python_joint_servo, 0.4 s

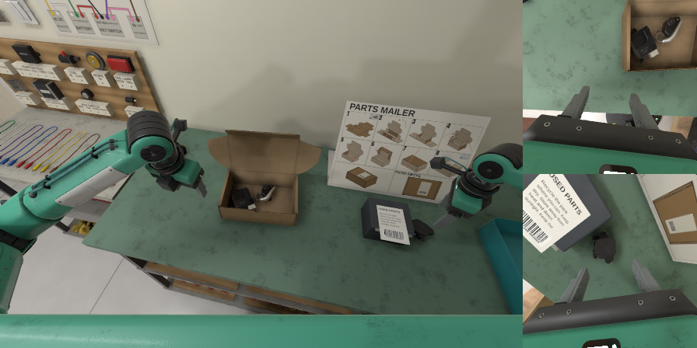R joints 61 85 -78 111 81 -76 -27, 447 -509 116, 0 -2 -100, 81 -58 1, 71. L joints 50 44 -50 129 65 -108 50, 470 185 201, 16 -6 -99, -32 -95 0, 67. Torso joints 643. Base. Head 0 50. Camera 131 -1 669, 64 0 -77, 0 -100 0
right.servo_j([1.072, 1.492, -1.363, 1.946, 1.406, -1.329, -0.475])
right.gripper.move(0.071)
left.servo_j([0.877, 0.761, -0.876, 2.252, 1.132, -1.884, 0.876])
left.gripper.move(0.067)
torso.move(0.643)
base.move(0.000, 0.000, 0.000)
head.move(0.001, 0.873)

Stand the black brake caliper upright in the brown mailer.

right.servo_j([0.998, 1.474, -1.399, 1.938, 1.360, -1.217, -0.306])
right.gripper.move(0.078)
left.servo_j([0.877, 0.761, -0.876, 2.251, 1.131, -1.884, 0.876])
